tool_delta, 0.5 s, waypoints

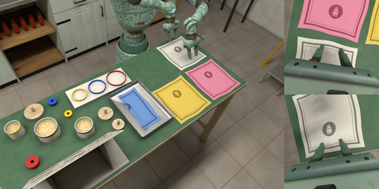R 271 1010 1277, 25 91 -34, -81 0 -59, 48. L 393 1010 1109, 25 90 -35, -81 -1 -59, 48. Base. Camera 1905, 4 80 60, 100 -5 0

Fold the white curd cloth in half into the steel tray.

R482498534500500499500 L481496535500500499500 B500500500
